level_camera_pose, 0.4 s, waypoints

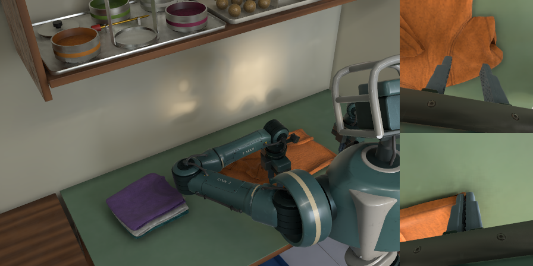R 479 1053 1259, -9 99 -5, 50 1 -86, 2. L 208 1003 1085, 7 100 7, 40 4 -92, 44. Base. Camera 1075, -2 59 80, 100 4 0
R620763565491599495550501414002 L552751521507600507540504408044 B500500500

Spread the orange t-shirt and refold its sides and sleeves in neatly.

R620763565491599495550501414000 L558755511507599508546504411032
